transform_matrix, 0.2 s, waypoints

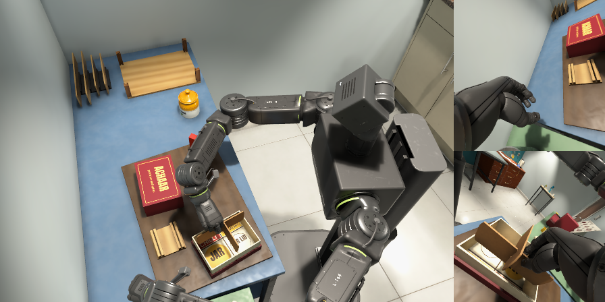R 445 91 125, -7 7 -100, -50 86 10, 0, tips 13 33 105, 20 45 106, 5 45 105, -8 35 48, -18 35 43. L 622 299 187, -4 -8 -100, -87 50 0, 17, tips 13 -24 105, 20 -54 105, 5 -54 105, -8 -33 55, -18 -33 50. Base. Camera 430 589 1163, -2 -61 -79, -100 3 0
right matrix: -0.863 -0.501 -0.066 0.445 -0.505 0.860 0.072 0.091 0.020 0.095 -0.995 0.125; gripper: 0.000; thumb: 0.013 0.033 0.105; index: 0.020 0.045 0.106; middle: 0.005 0.045 0.105; ring: -0.008 0.035 0.048; little: -0.018 0.035 0.043
left matrix: -0.494 -0.868 -0.042 0.622 -0.865 0.496 -0.079 0.299 0.090 -0.003 -0.996 0.187; gripper: 0.017; thumb: 0.013 -0.024 0.105; index: 0.020 -0.054 0.105; middle: 0.005 -0.054 0.105; ring: -0.008 -0.033 0.055; little: -0.018 -0.033 0.050
base: 0.000 0.000 0.000

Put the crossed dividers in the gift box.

right matrix: -0.863 -0.501 -0.066 0.445 -0.505 0.860 0.072 0.091 0.020 0.096 -0.995 0.113; thumb: 0.014 0.042 0.102; index: 0.019 0.040 0.104; middle: 0.005 0.040 0.103; ring: -0.008 0.034 0.049
left gripper: 0.018; index: 0.020 -0.055 0.105; little: -0.017 -0.033 0.050
